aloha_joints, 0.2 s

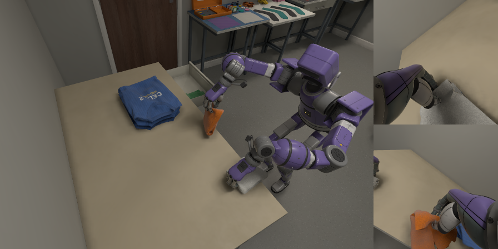R joints 142 40 -76 89 72 -88 48, 641 -162 967, 0 0 -100, 100 -1 0, 8, tips 11 36 123, 22 59 125, 4 60 125, -13 56 122. L joints 124 28 -72 68 61 -78 37, 718 153 831, -10 0 -99, -99 0 10, 10, tips 14 -36 124, 21 -60 125, 4 -61 125, -12 -60 122. Torso joints 218. Base. Camera 1154 462 1697, -34 -59 -73, -87 49 2
[2.171, 0.495, -1.251, 1.178, 1.070, -1.367, 0.644, 0.10, 0.014, -0.036, 0.124, 0.021, -0.060, 0.125, 0.004, -0.061, 0.125, -0.012, -0.060, 0.122, 2.470, 0.695, -1.327, 1.561, 1.250, -1.537, 0.839, 0.08, 0.011, 0.036, 0.123, 0.022, 0.059, 0.125, 0.004, 0.060, 0.125, -0.013, 0.056, 0.122, 0.218, 0.000, 0.000, 0.000]

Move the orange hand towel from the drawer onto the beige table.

[2.159, 0.521, -1.252, 1.237, 1.031, -1.338, 0.681, 0.23, 0.016, -0.027, 0.124, 0.021, -0.063, 0.125, 0.003, -0.065, 0.125, -0.012, -0.064, 0.122, 2.471, 0.694, -1.328, 1.562, 1.250, -1.538, 0.840, 0.00, 0.017, 0.055, 0.116, 0.021, 0.049, 0.121, 0.004, 0.053, 0.123, -0.013, 0.054, 0.121, 0.218, 0.000, 0.000, 0.000]
